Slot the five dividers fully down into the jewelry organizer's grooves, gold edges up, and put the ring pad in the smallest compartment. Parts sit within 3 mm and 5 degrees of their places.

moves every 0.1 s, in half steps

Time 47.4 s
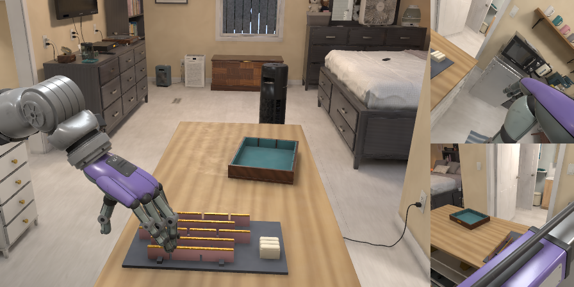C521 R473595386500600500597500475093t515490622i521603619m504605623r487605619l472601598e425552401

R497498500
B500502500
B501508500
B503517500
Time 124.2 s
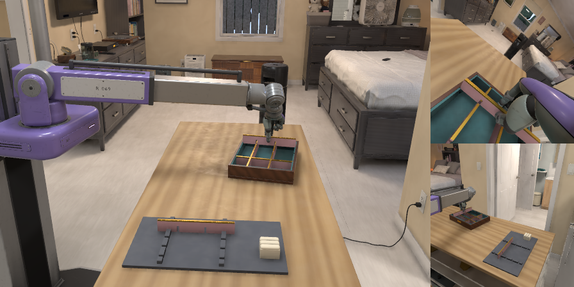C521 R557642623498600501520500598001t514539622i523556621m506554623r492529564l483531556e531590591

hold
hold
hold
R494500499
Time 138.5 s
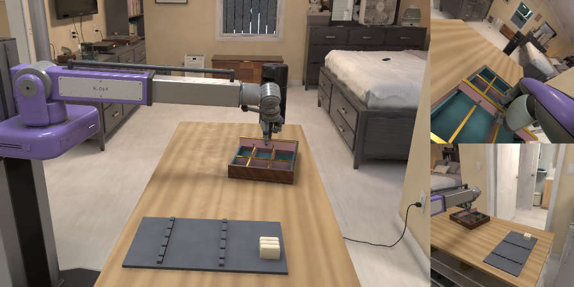C521 R553638604500600500525500597001t515539622i523555621m506555623r492529564l483531556e525586575

R496512498t501510496i500497499m499494497
R499508498
R500504503
R499502506499500498500
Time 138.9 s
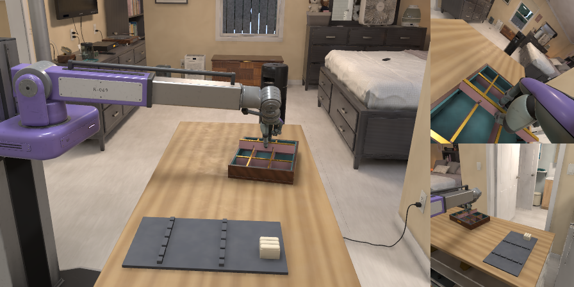C521 R553641604499600501524500597001t515539622i524555621m506554623r492529564l483531556e525589575

R501500504
R503500500499500496500
R501500494
R497502492
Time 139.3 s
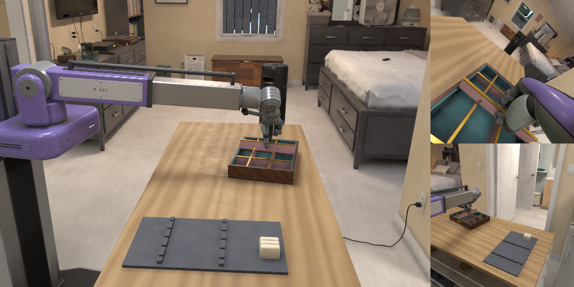C521 R554641605501600500524500597001t515539622i524555621m506554623r492529564l483531556e525589576

R497502492
R497502492
hold
hold
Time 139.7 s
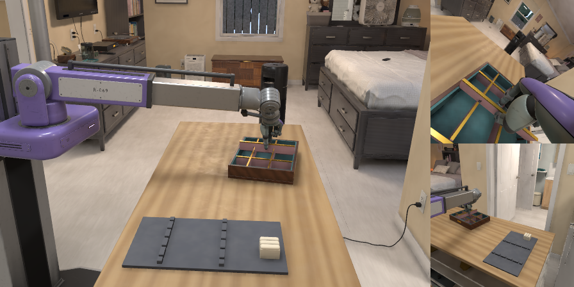C521 R553642604501600500524500597001t515539622i524555621m506554623r492529564l483531556e525590575

hold
hold
hold
R500502500
R501504502
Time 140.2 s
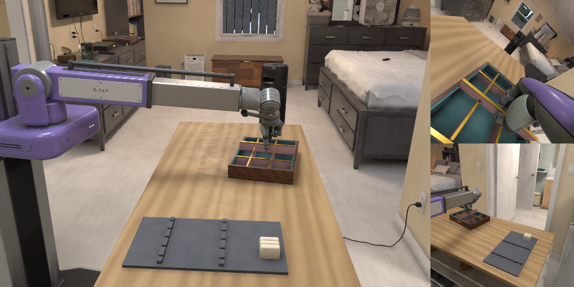C521 R553642604501600500524500597001t515539622i524555621m506554623r492529564l483531556e525590575

R495508503
R490508503500500497500
R497508500
R506508498
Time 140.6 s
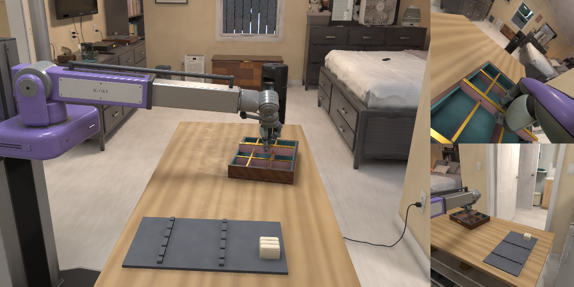C521 R553644604502600500524499597001t515539622i524555621m506554623r492529564l483531556e524591575

R500508500
R491508501
R494508499t498510496
R505508497
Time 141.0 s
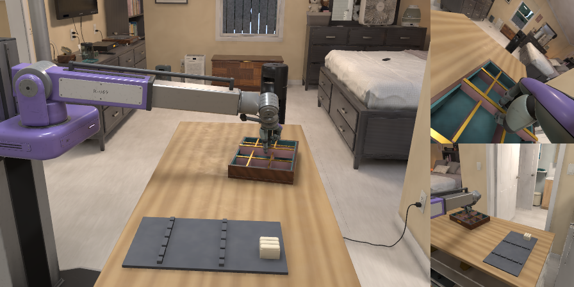C521 R553646604502600500524499597001t515539622i524555621m506554623r492529564l483531556e524593575

R499506498
R490506500
R496508501
R505508497
